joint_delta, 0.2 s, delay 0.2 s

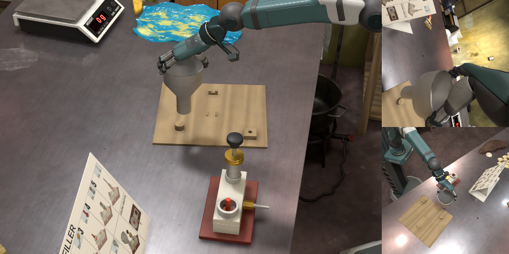R joints 35 34 73 28 -37, 639 -415 290, -2 -43 -90, 99 -11 3, 96, tips 15 -14 121, 22 111 121, 5 110 125. Torso joints 604. Base. Camera 1096 990 1334, -24 -72 -65, -94 33 -1

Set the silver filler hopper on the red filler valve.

R427395641441517498t497511502i499492503m501488502 B500500500
